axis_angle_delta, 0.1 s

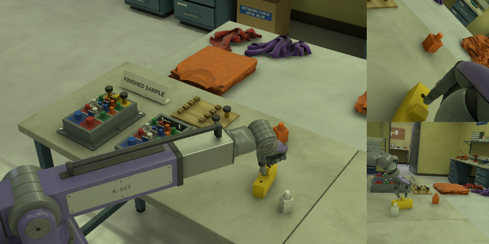R 740 9 80, 0 -1 -100, 84 54 0, 12, tips 15 26 122, 15 69 123, 6 37 87, -9 31 78, -18 32 70. Base. Camera -58 -935 1115, 39 72 -58, 87 -50 -3

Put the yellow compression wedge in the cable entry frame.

position: -0.1 0.1 -1.0; rotation: 0.75 0.66 -0.02 0.5; gripper: 1.2; thumb: 0.0 0.0 0.0; index: 0.0 0.0 0.0; middle: 0.0 -0.1 0.0; ring: 0.0 0.0 -0.1; little: 0.0 0.0 0.1
base: 0.0 0.0 0.0
